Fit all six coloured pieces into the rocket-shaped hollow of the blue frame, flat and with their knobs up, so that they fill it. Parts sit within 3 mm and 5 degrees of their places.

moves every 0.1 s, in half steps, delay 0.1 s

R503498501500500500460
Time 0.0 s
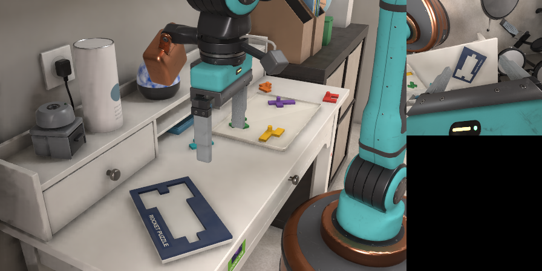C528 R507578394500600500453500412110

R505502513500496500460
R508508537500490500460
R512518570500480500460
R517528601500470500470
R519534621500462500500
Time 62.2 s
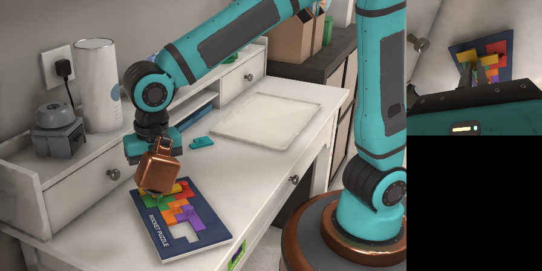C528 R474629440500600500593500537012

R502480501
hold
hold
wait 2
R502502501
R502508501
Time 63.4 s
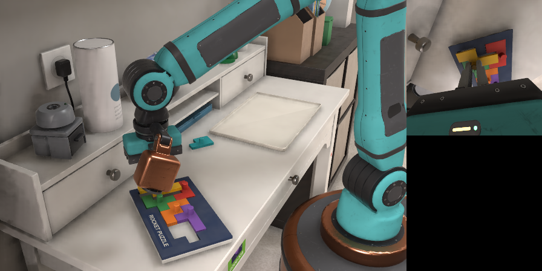C528 R474631439500600500593500537012

R502510501
R502508501
R502506501
hold
hold
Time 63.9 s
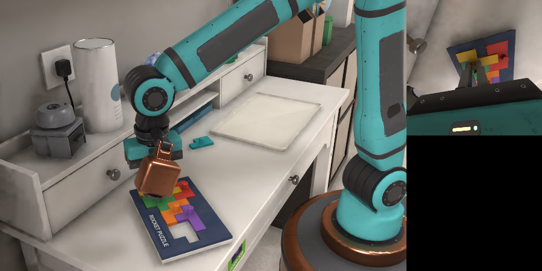C528 R474633439500600500593500537012

hold
hold
R502498501500500500514
R502498501500500500511
hold
hold
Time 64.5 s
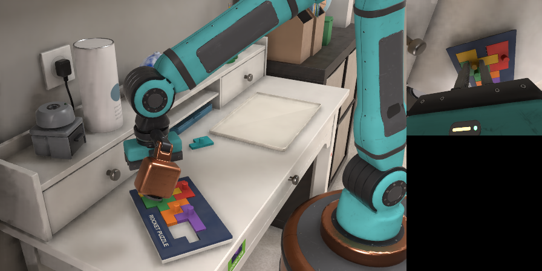C528 R474633439500600500593500537023

R504484501
R504462501
R512442524502500501500
R524434559507500503500
R539444596511498504510
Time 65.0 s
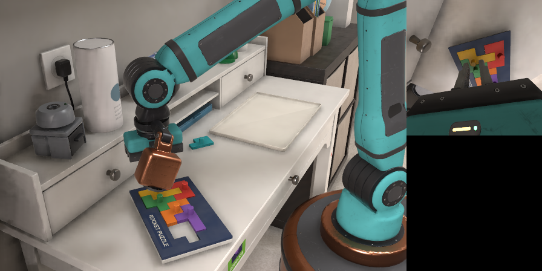C528 R476625445499600502593500537023

R550462622515498506500
R555480632515498506500
R555492638516498507500
R556496638516496507500
R557498638517496506500
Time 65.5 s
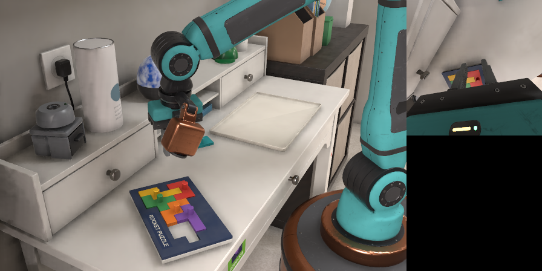C528 R486622470495599511592501539033

R557498638513498504500
R557498638512500504500
R553504629
R546514612506500501500
R533524582
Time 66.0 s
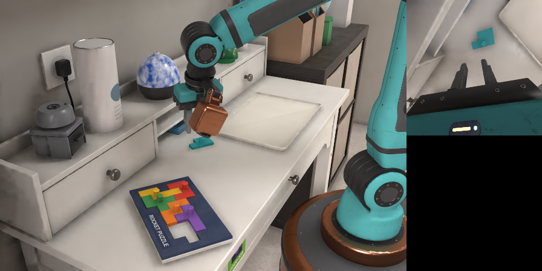C528 R497623499492598518592500540033

R517528551
R509526525
R502518513
R502512505
hold
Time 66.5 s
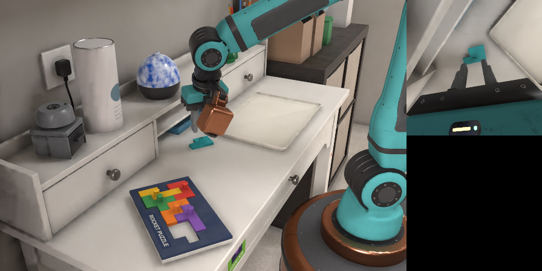C528 R498628504492598519592500540033

hold
hold
hold
R500508500
R500520504
R499530506499498502500
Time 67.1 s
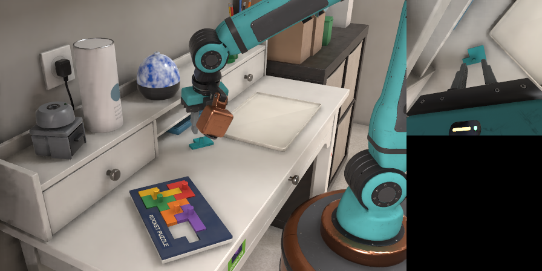C528 R498629504492598519592500540033

R498534508
R499530506
R500524504
R501516503
R501508503
